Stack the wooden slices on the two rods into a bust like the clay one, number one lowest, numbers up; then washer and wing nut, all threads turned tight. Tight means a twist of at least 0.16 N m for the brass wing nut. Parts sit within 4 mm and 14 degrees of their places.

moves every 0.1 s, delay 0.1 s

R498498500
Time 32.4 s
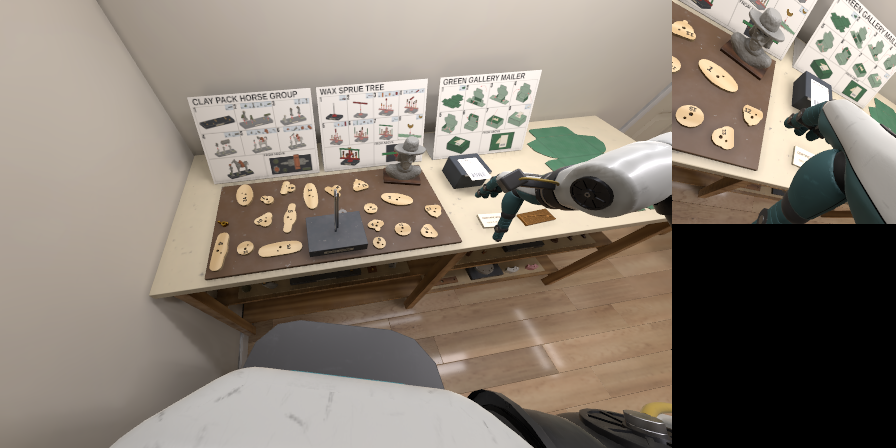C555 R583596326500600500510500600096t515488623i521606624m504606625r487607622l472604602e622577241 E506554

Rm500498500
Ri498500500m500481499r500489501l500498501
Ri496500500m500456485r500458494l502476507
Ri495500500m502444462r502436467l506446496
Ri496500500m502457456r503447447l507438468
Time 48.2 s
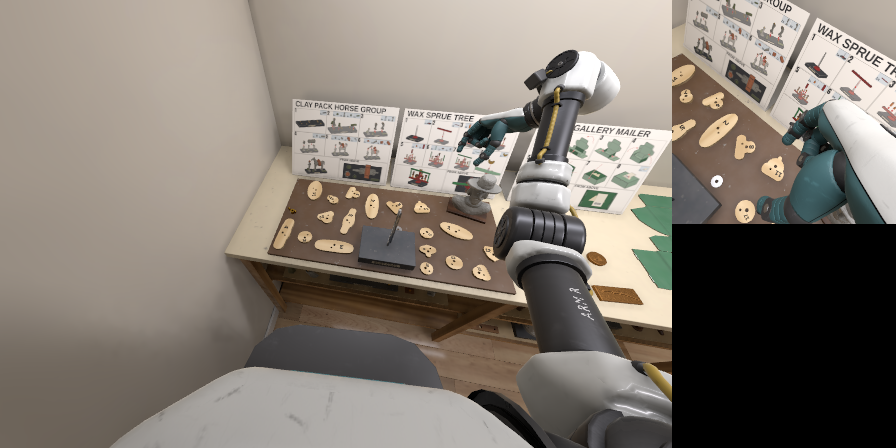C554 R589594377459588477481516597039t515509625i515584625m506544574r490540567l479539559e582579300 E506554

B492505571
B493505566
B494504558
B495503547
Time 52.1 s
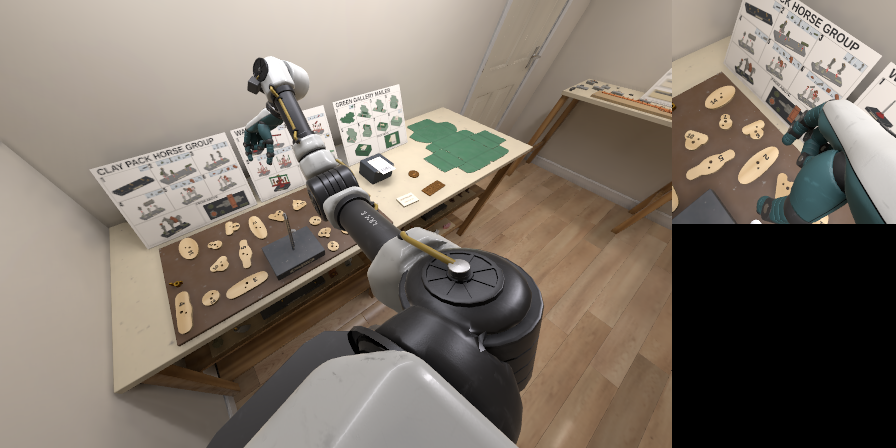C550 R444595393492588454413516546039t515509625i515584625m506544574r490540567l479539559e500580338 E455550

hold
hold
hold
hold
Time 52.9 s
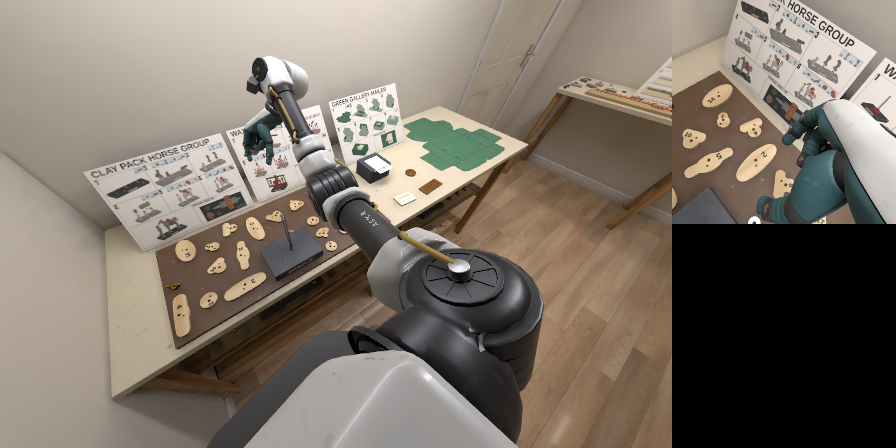C550 R443595392492588454413516546039t515509625i515584625m506544574r490540567l479539559e499580337 E455550

R517517505504507499500
R527527508507511498500
R532531511508514498500
R535535512509516497500
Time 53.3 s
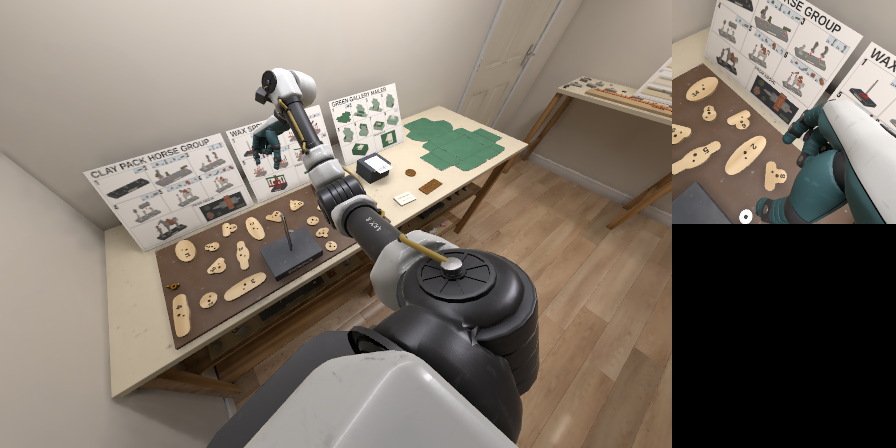C550 R449601394489591459417515554042t515508625i515586625m506544574r490540567l479539559e505588336 E455550

R535535513509516497500
R534535512508515496500
R535535512508516496500
R535535513508516495500
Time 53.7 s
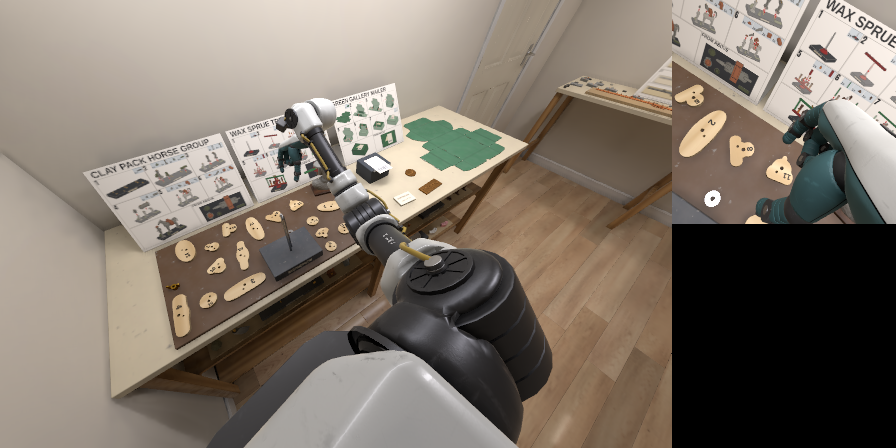C550 R464618401486596474434510574042t515508625i515586625m506544574r490540567l479539559e524602330 E455550

R535536513508516495500
R534535513508516494500
R533535513507517494500
R533535513507517493500
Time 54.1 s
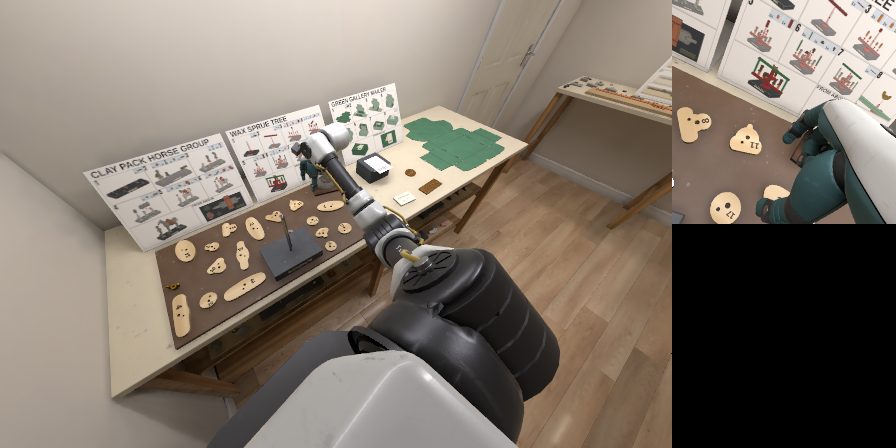C550 R478633408488599487453506588042t515508625i515586625m506544574r490540567l479539559e533609325 E455550

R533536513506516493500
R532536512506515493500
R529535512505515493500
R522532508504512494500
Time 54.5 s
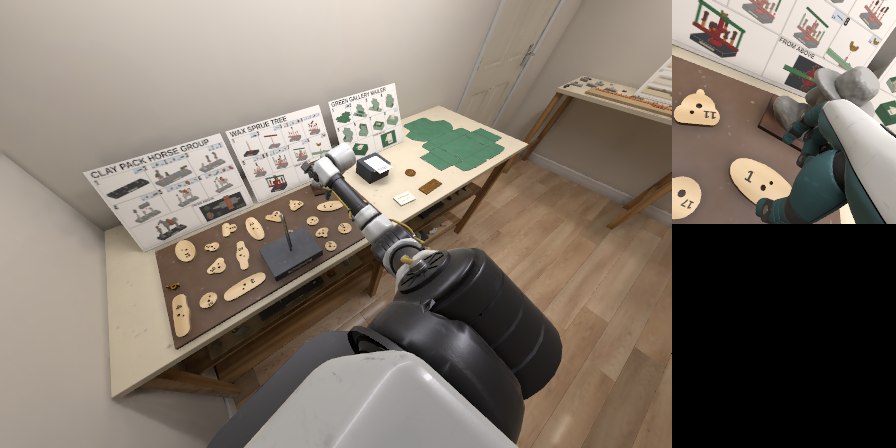C550 R492648414496600497474502597042t515508625i515586625m506544574r490540567l479539559e536613320 E455550

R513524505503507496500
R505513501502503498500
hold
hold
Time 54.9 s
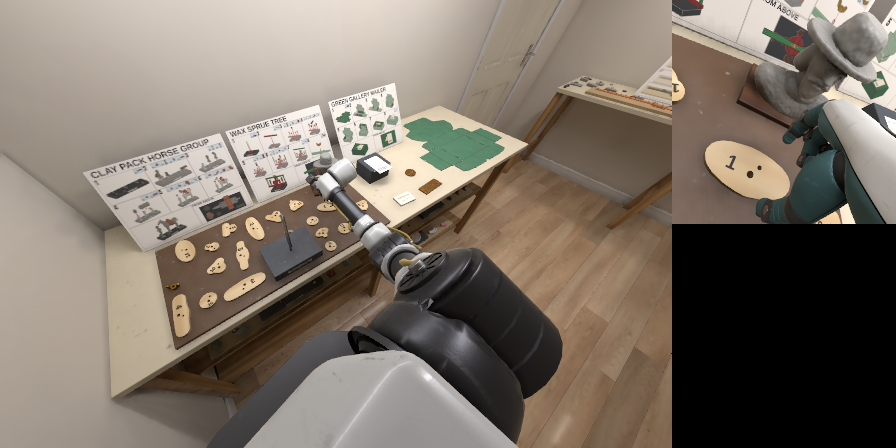C550 R497657417500600500483500599042t515508625i515586625m506544574r490540567l479539559e534614319 E455550

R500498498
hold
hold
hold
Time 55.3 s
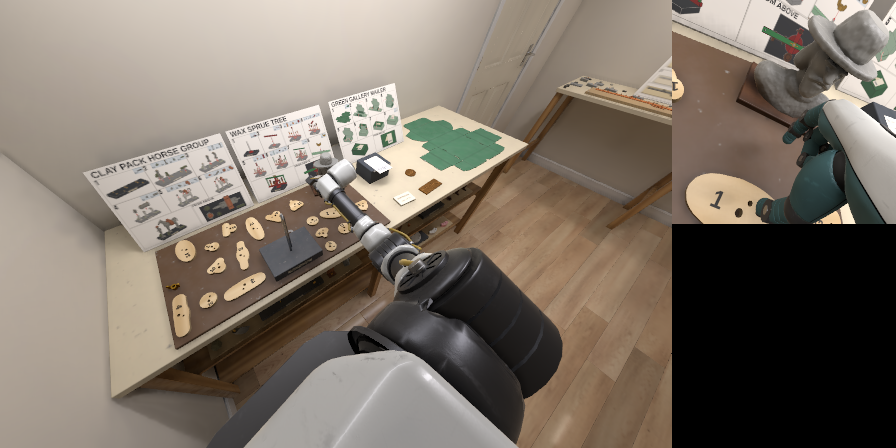C550 R497657416500600500483500599042t515508625i515586625m506544574r490540567l479539559e534614319 E455550

hold
R503496491500499500500
R506494481500498500500
R511491468500497500500
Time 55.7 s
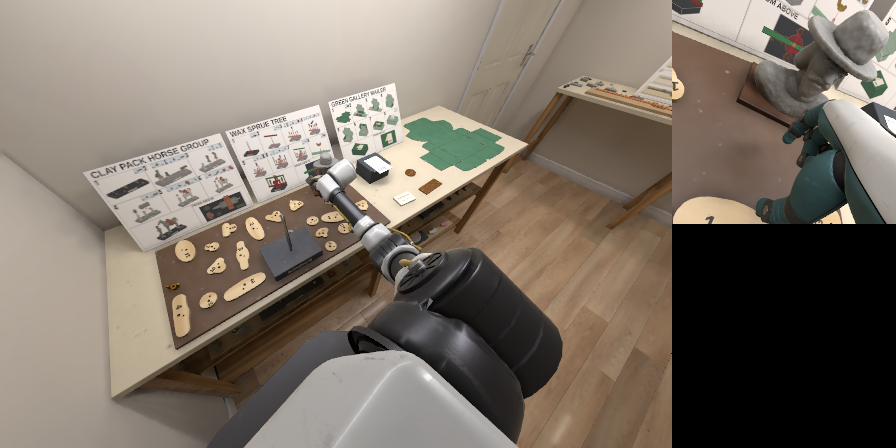C550 R498657414500600500482500598042t515508625i515586625m506544574r490540567l479539559e539615317 E455550

R513490462500496500500
R511497468499496500500
R506506479
R502507490
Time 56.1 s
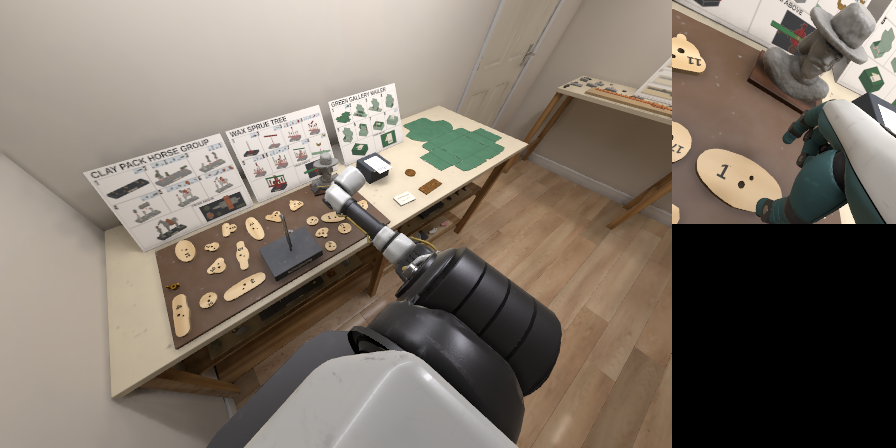C550 R502655403500600501478500597042t515508625i515586625m506544574r490540567l479539559e552616311 E455550

hold
hold
hold
hold
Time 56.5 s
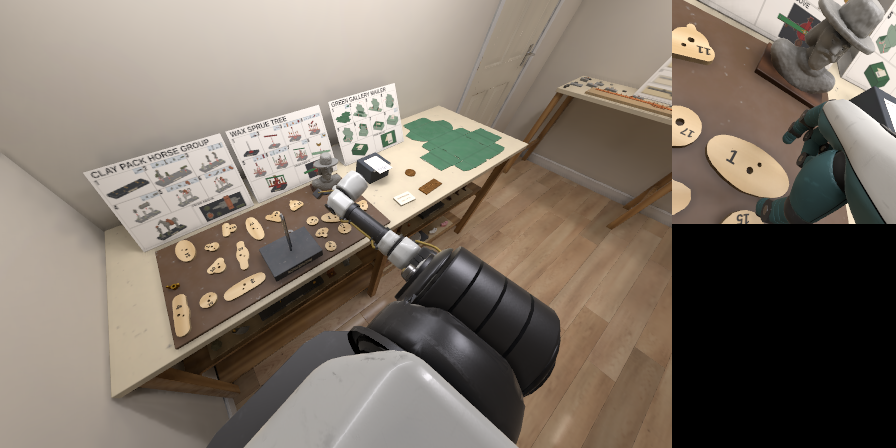C550 R502657401500600500478500597042t515508625i515586625m506544574r490540567l479539559e553617310 E455550

R499498500
hold
hold
hold
R494508498
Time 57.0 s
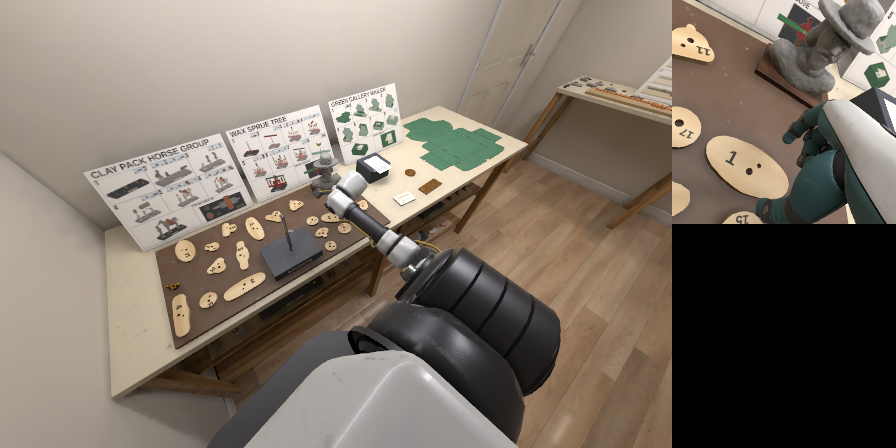C550 R502657401500600500478500597042t515508625i515586625m506544574r490540567l479539559e552617310 E455550

R489517497
R489521497
R494517498
R499514499
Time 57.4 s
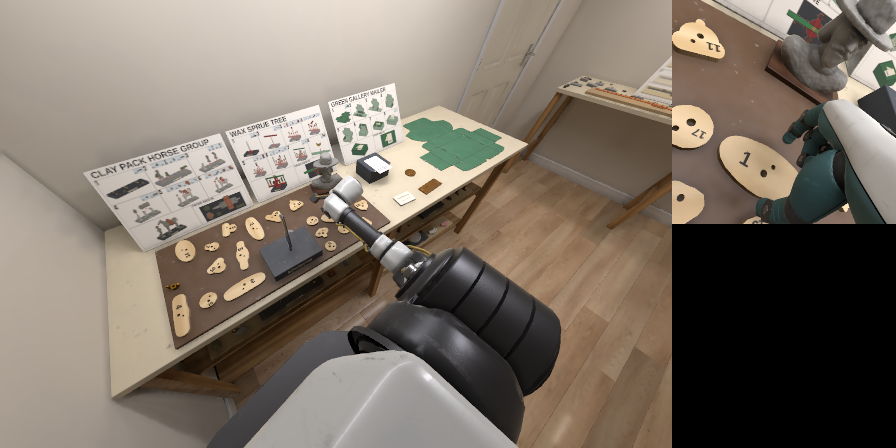C550 R499663401500600500478500597042t515508625i515586625m506544574r490540567l479539559e546620308 E455550

R500511499
R500506499
hold
hold
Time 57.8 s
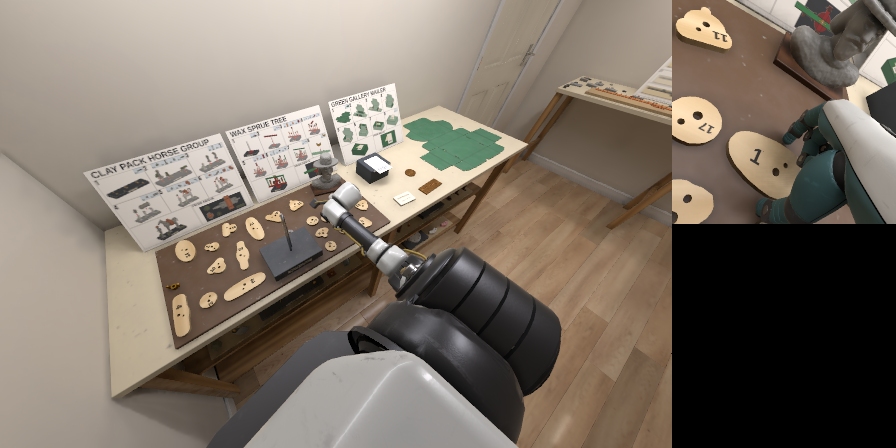C550 R499667401500600500477500597042t515508625i515585625m506544574r490540567l479539559e545621307 E455550

Ri500501501
R500499499t500504500i500494501
Ri500495500
Ri500497500
Rt500503500i500497500
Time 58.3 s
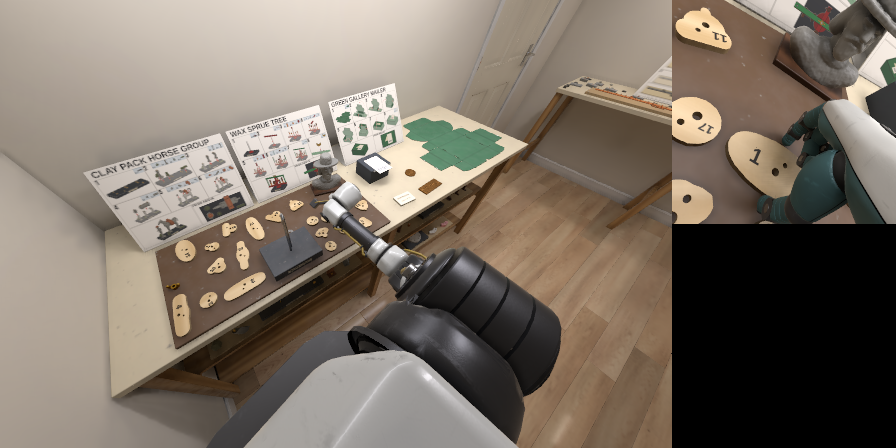C550 R499667401500600500477500597037t515511625i515583626m506544574r490540567l479539559e546621307 E455550

R499500498500500500500t500503500i500495500
Rt500503500i500496500
Rt500503500
Rt500504500i500500499
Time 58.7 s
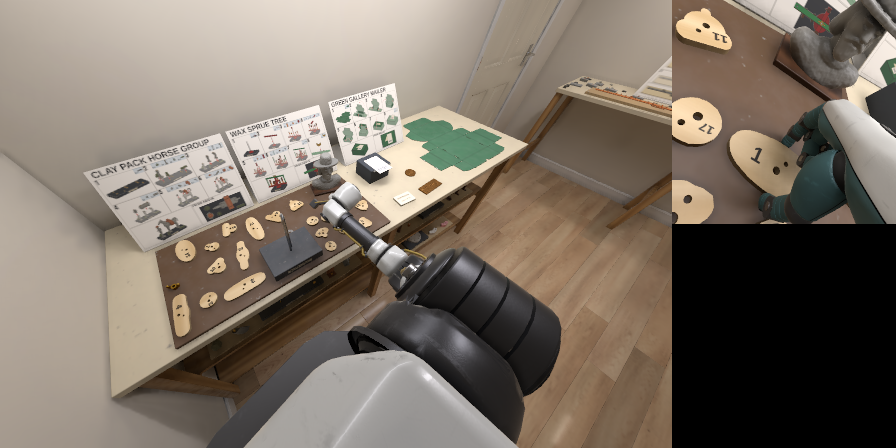C550 R499667401500600501477499597035t515513625i515581626m506544574r490540567l479539559e546621307 E455550

hold
Ri501496500m500500499r500500499
Rt501507499i501491500m500500497r500500497l500500498
Rt501511499i501487499
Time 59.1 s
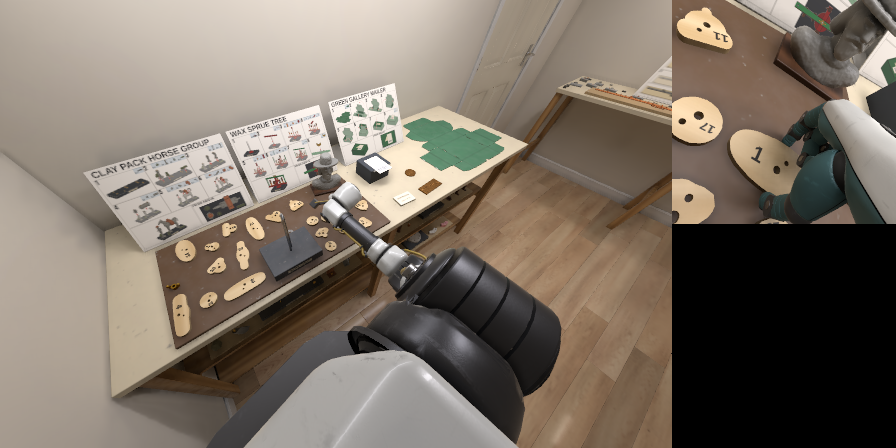C550 R499667401500600500477500597034t515513625i515581625m506544574r490540566l479539559e546621307 E455550

R500498499m500500497r500500497l501500497
R500492498t501511499i501487499m500500497r500500497
R498483498500499500500t501512499m500500497r500500497l501500497
R491471496500496500500m500500497r500500497
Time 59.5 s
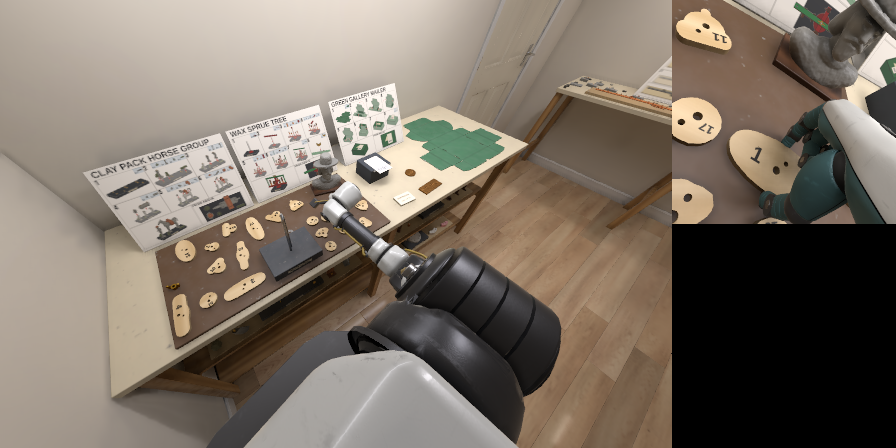C550 R499664400500600500477500597032t515514625i515579625m506544569r490540562l479539556e547620307 E455550

R482463493500493500500m500500497r500500497l500500498
R473459488500490500500m500500497r500500497l500500498
R466459484500488500500
R464460481500487500500m500500497r500501498l500501498
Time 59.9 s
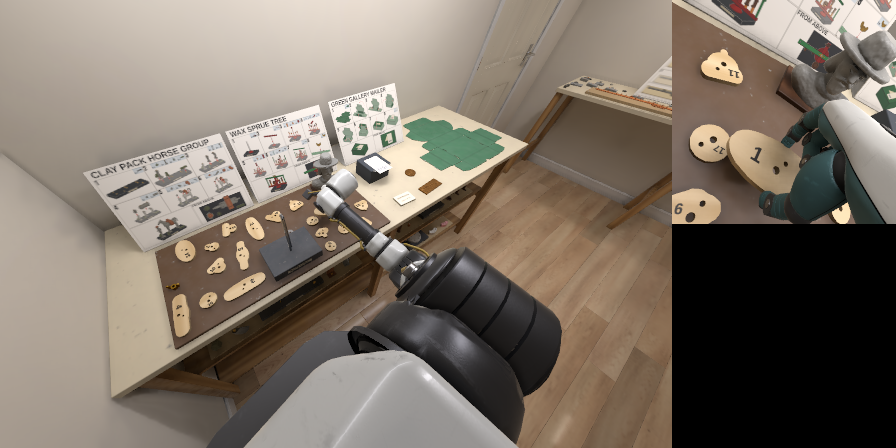C550 R489650397500600500465500594032t515514625i515579626m506544566r490539559l479539553e544619310 E455550

R466460480500488500500
R470458478499491500500
R475456476499495500500m500501498r500501499l500501499
R477454475500497500500
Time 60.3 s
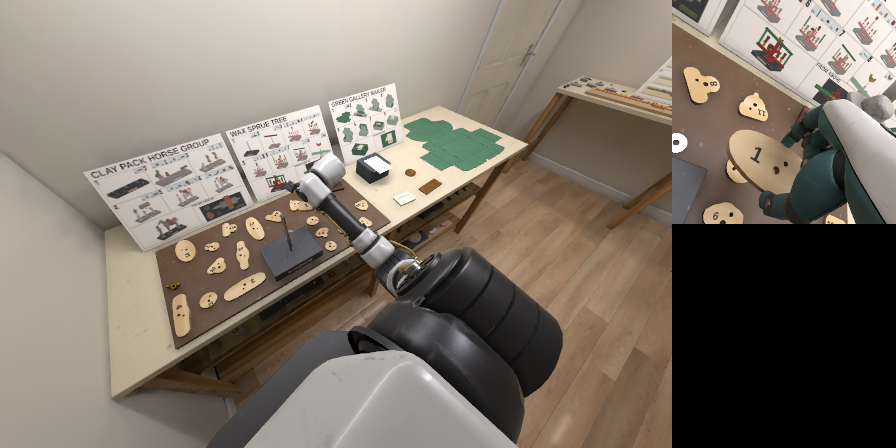C550 R478634388500600500454500589032t515514625i515579626m506544564r490540557l479540552e535620311 E455550

R477454476500497500500
R473456477500496500500r499501499l500501499
R469460478499495500500
R468466472499494500500
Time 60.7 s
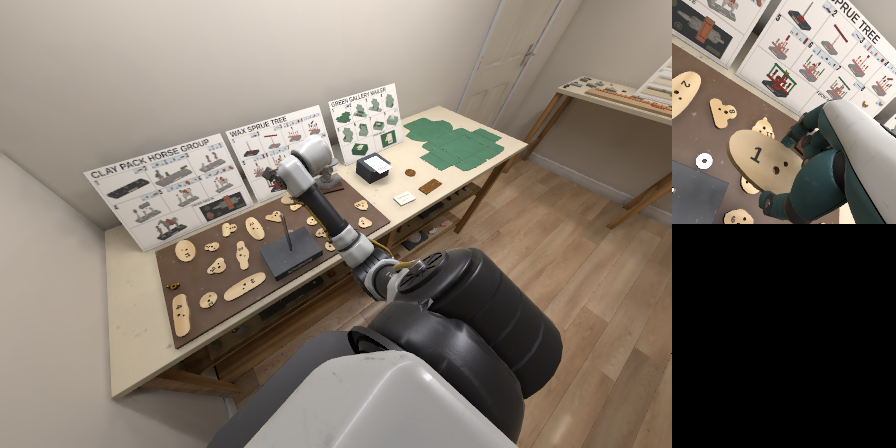C550 R469618380500600501450499586032t515514625i515579626m506545562r490541557l478542551e524620312 E455550

R471472466500493500500r500502499
R479482466500494500500
R488490472
R495495483
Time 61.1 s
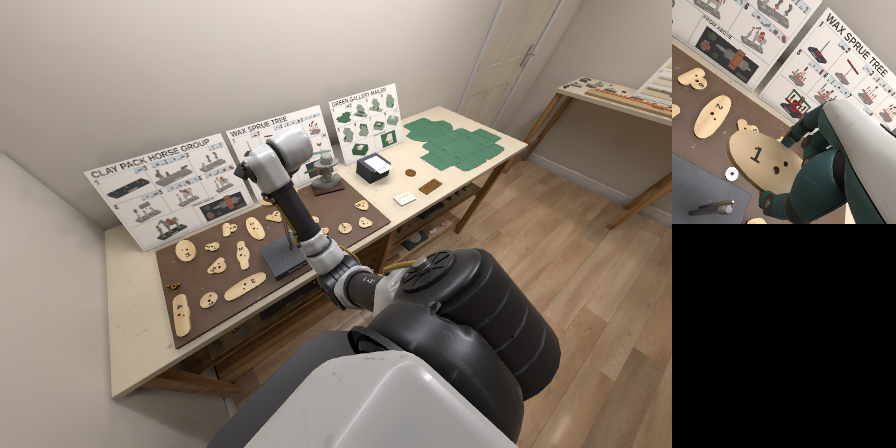C550 R459609368500600501443499582032t515514625i515579626m506545562r490543556l478542550e503620305 E455550

hold
hold
R500499499
hold
